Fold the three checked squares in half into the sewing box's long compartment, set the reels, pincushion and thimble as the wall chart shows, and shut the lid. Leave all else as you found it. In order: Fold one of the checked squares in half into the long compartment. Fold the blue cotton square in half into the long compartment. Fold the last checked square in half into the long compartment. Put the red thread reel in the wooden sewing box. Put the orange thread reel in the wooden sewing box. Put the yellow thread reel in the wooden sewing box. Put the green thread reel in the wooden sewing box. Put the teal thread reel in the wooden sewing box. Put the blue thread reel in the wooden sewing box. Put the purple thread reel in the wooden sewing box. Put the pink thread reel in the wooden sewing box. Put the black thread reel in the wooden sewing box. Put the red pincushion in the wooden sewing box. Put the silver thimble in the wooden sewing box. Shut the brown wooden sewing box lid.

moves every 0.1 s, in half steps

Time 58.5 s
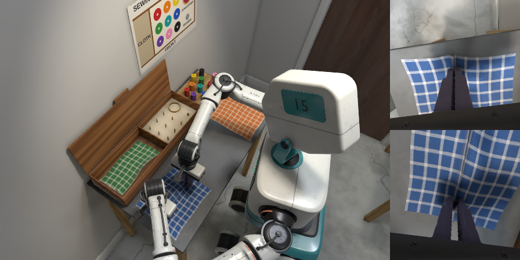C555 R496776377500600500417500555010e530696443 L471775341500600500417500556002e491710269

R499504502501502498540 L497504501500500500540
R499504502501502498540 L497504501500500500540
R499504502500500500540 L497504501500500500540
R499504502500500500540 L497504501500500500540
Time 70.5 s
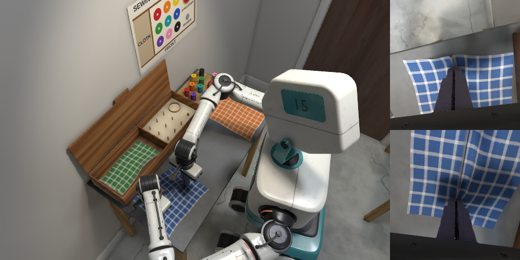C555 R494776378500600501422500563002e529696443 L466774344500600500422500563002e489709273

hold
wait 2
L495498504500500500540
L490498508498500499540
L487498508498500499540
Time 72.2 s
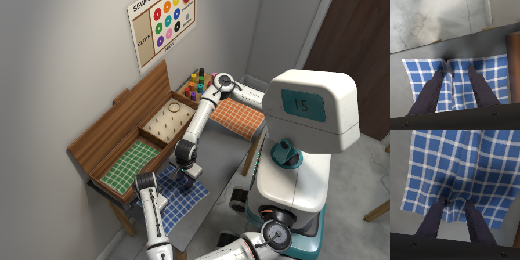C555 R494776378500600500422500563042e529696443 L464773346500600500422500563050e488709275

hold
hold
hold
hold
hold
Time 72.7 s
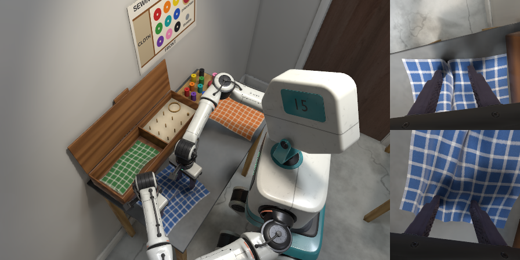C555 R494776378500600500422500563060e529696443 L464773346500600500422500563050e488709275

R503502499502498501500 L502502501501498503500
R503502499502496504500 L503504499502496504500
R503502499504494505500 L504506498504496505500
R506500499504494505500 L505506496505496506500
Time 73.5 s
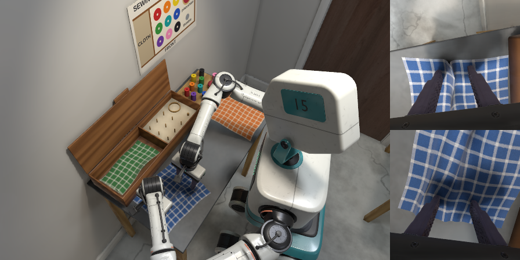C555 R495775377494600504419493559060e530694442 L465775345494600504419493559050e490709271

hold
L504504498500500500500
R503504499 L505504496
L508504496
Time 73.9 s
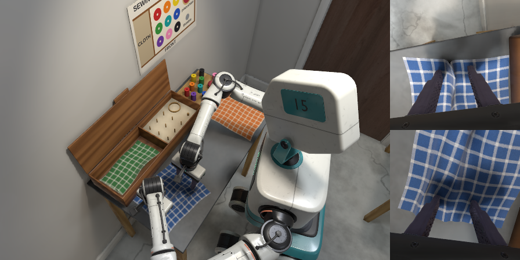C555 R495775377494600504419493559060e530694442 L465775345494600504419493558050e490709271

R506504499 L509504494
R507504497 L510504492
L510504492
R505504496 L511504495
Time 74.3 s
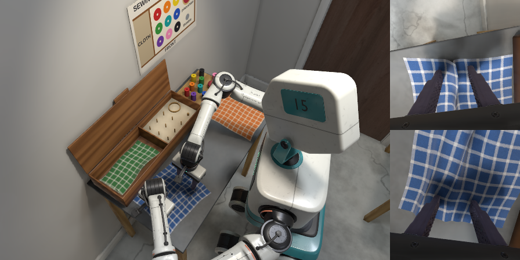C555 R495775377494600504419493559060e530694442 L467775344494600504419493558050e491709269

R507504497 L511504495
R507504497 L509504494
R505504496 L510504492
R505504496 L510504492
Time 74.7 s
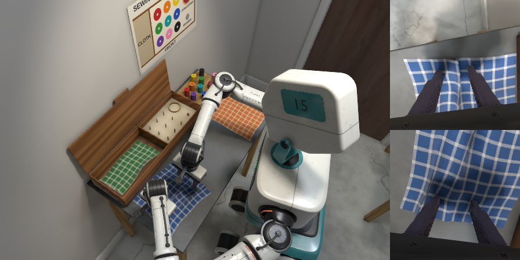C555 R496775377494600504419493559059e530694442 L468775343494600504419493558050e491710268

R505504496 L510504492
R505504496 L509504494
R505504496 L509504494
R505504496 L512504493
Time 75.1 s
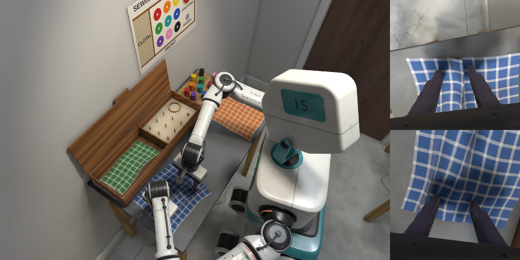C555 R496775377494600504419493559060e530694442 L470775342494600504419493558050e492710267

R506504495 L512504493
R508504496 L509504494
L509504494
R505504496 L510504492
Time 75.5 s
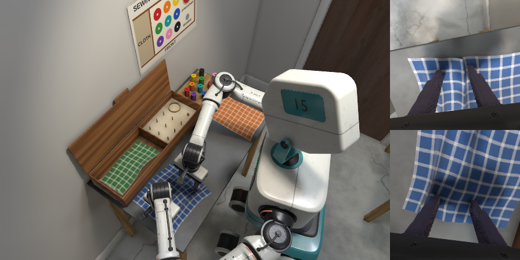C555 R497775376494600504419493559060e530694442 L471775341494600504419493558050e493710265

R505504496 L510504492
R506504495 L510504492
R506504495 L510504492
L510504492
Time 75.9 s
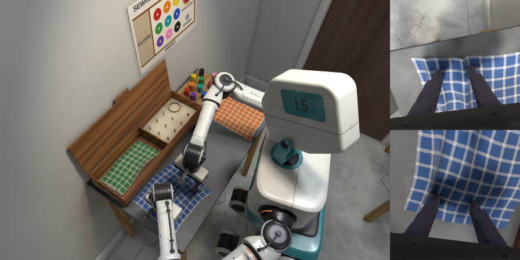C555 R497775376494600504419493559060e530694441 L473775340494600504419493558050e494710264

R505504496 L509504494
R508504496 L509504494
L512504493
R505504496 L512504493
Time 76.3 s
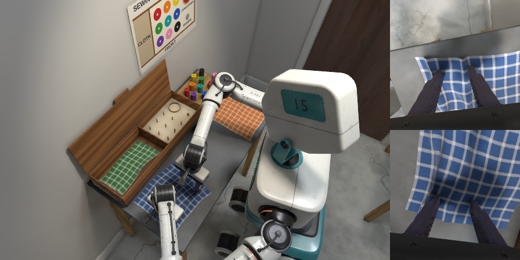C555 R498775375494600504419493559060e530694441 L475775339494600504419493558050e494710263

R505504496 L510504492
R506504495 L510504492
R506504495 L510504492
R506504495 L510504492
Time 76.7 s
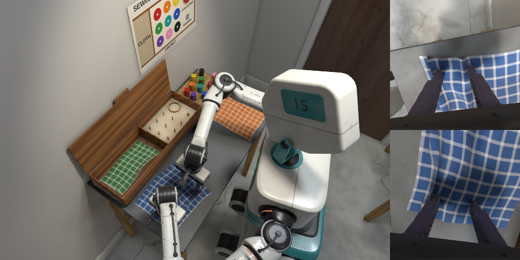C555 R499775375494600504419493559059e529693441 L476775338494600504419492558050e495710261

L509504494
R505504496 L509504494
L509504494
Le502496497
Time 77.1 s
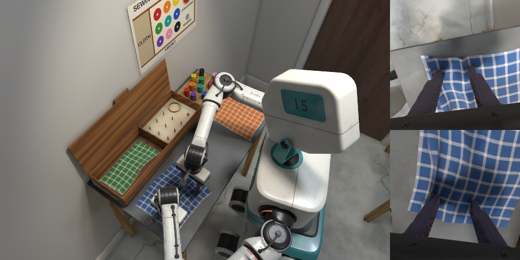C555 R499775374494600504419493559060e529693441 L478775337494600504419492558050e496710260

R504504498
hold
hold
R504496498 L501496498
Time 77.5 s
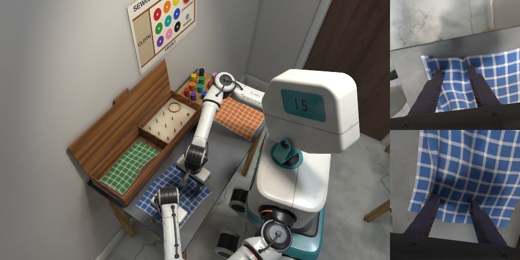C555 R499775374494600504419493559060e529693441 L478775337494600504419493558050e496709260

R504488498 L501488498
R500478500 L495480504
R497476501499502497500 L492478509499498497500
R495486504496504495500 L485486514496498495500
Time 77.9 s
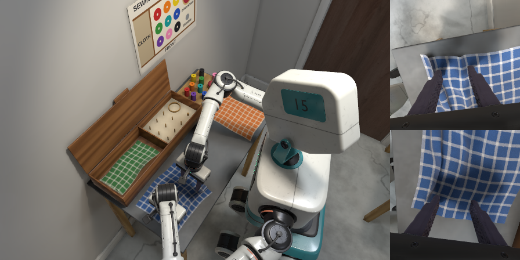C555 R499771374496600503420494559060e530692441 L477770338496600503419494558050e495708262

R495496504496504495500 L480494518496498495500
R495500504496504495500 L480498518496496495500
R494500501496504495500 L483500515498496496500
R496500502498504496500 L487502513498498496500
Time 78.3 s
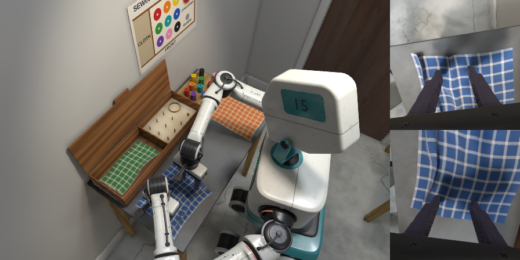C555 R498770375500600501422499562060e530693442 L473770342499600501417499556050e491708268

R498500503 L489502509
hold
hold
L500500500
hold
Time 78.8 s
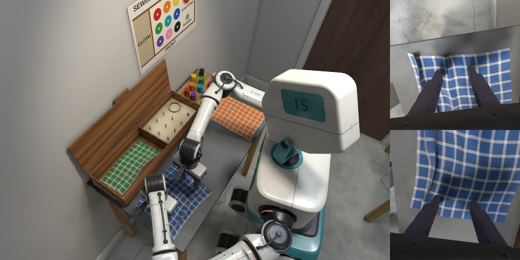C555 R498770375500600501422500562060e530693442 L471770342500600500417500556050e490708270

R498502499498502499495 L500500500500500500495
R501504498 L500502500
R503506499500504500500e501494498 L501506503
R503510499502508501496 L502510504
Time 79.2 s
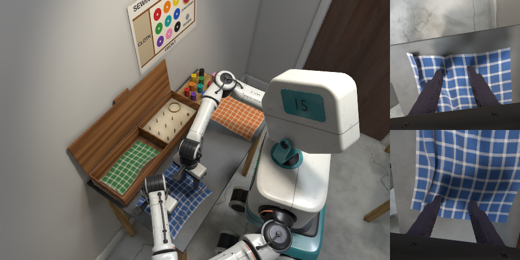C555 R498771375500600500423500564055e530693442 L472771343500600500417500556049e490708270

R503512499500508500500 L502512501500500500495
R503512499500506500500 L500512500
R501510498500504500500 L500512500
R501510498 L502510501
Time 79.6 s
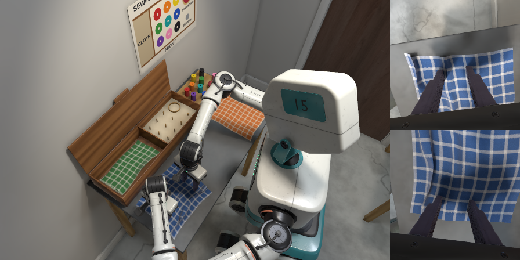C555 R499774375500600500426500568051e530694442 L472773343500600500417500556044e490709270

R500510500 L502510501
R500508500 L500508500
R500508500 L500506500
L500506500
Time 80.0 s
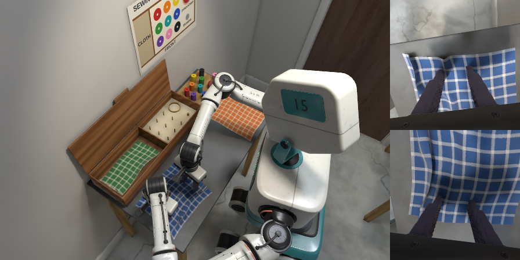C555 R498776375500600500426500568051e530695442 L472775343500600500417500556044e490710270

R502504501 Le500496500
hold
hold
hold
R500504500500500500497 L500504500500500500497
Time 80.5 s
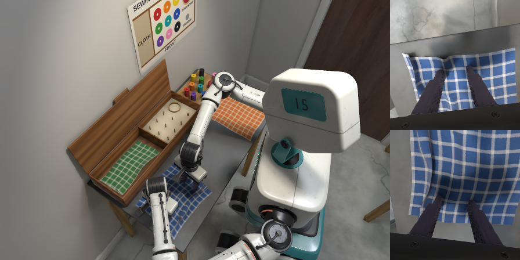C555 R499776375500600500426500568051e529694442 L472775343500600500417500556044e490709270

R500504500500500500508
hold
R500504500501500498497 L500504500500500500497
hold
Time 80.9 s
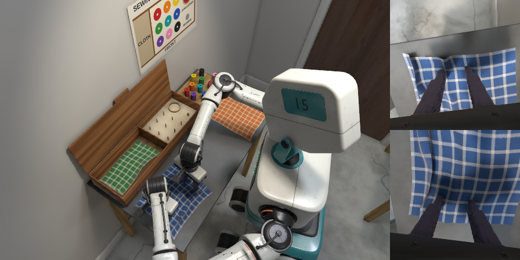C555 R499776375500600501426500568049e529694442 L472775343500600500417500556039e490709270

L499504502500500500497
R502504501500500500497
L500504500500500500497
R499504502500500500497
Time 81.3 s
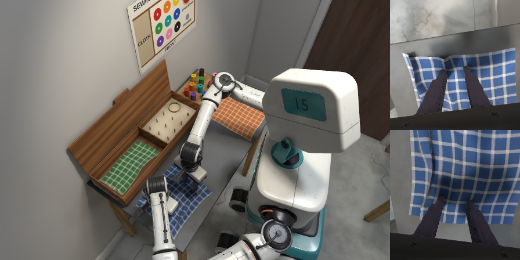C555 R499776375500600500427500568043e529694442 L472775343500600500417500556034e490709270

L498504499500500500497
R500504500500500500497
L498504499500498500497
R499504502500500500497
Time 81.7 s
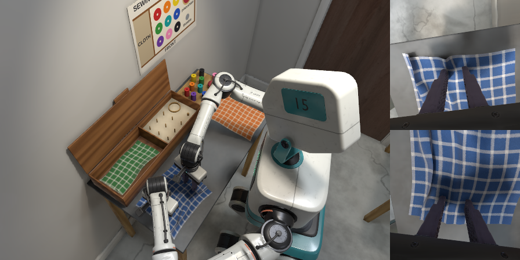C555 R499776375500600500427500568036e529694442 L472775343500600500417500556029e490709270

L500504500500500500497
R499504502500500500497
L500504500500500500497
R500504500501500498497
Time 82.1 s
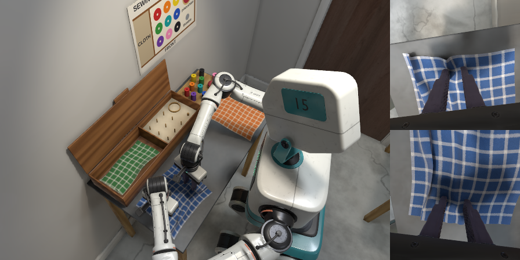C555 R499776375500600500427500568030e529694442 L472775343500600500417500556024e490709270

L497504501500500500497
R500504500500500500497
L500504500500500500497
R502504501500500500497
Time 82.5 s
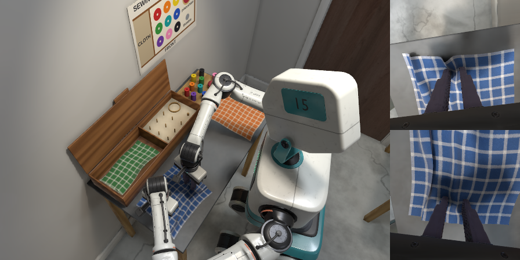C555 R499776375500600500427500568028e529694442 L472775343500600500417500556018e490709271

L500504500501500498497
R499504502500500500497
L500504500500500500497
R499504502500500500497
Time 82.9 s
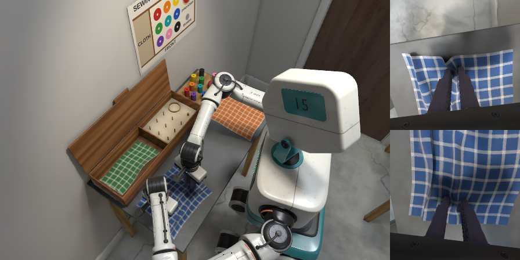C555 R499776375500600500427500568020e529694442 L472775343500600500417500556013e490709270

L501504498500500500497
R500504500501500498497
L500504500498500499497
R500504500500500500497
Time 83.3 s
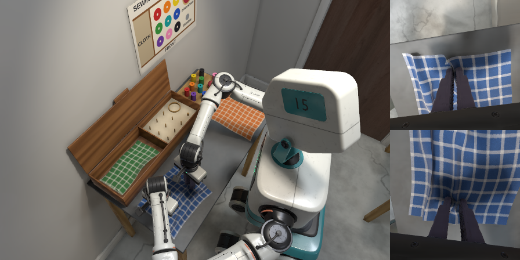C555 R499776375500600500427500568015e529694442 L472775343500600499417500556006e490709271

L500504500500500500497
R500504500500500500497
hold
R502504501500498500497
